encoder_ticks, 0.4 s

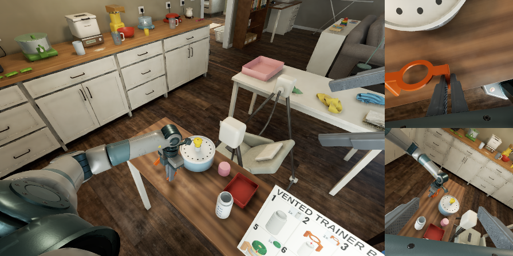R joints 70 34 -32 124 -81 83 -17, 506 -38 594, 13 81 -58, 96 5 28, 128. L joints 24 48 -39 100 -127 97 15, 488 387 45, -11 4 -99, -32 -95 0, 8. Torso joints 875. Base. Camera 128 44 807, 63 38 -68, 52 -85 0
2847,2440,1683,3455,1122,2989,1857,128,2321,2589,1605,3189,603,3148,2219,8,875,0,0,2048

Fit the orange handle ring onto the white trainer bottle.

2847,2440,1683,3455,1122,2989,1857,128,2198,2666,1680,3360,575,2962,2239,0,875,0,0,2048
